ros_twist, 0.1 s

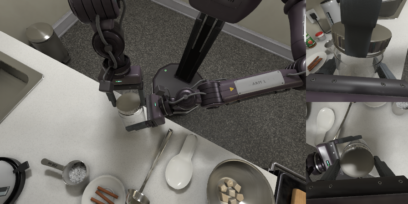R 653 -100 183, 23 30 -93, 47 -87 -16, 81. L 676 -85 105, 60 -71 -38, -80 -49 -35, 85. Camera 799 29 652, -36 -12 -92, -47 88 7

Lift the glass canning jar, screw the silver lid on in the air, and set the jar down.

right_twist: {linear: {x: 0.001, y: -0.004, z: -0.006}, angular: {x: 0.36, y: 0.47, z: -1.65}}
right_gripper: {position: 0.071}
left_twist: {linear: {x: 0.000, y: 0.000, z: 0.000}, angular: {x: 0.00, y: 0.00, z: 0.00}}
left_gripper: {position: 0.075}
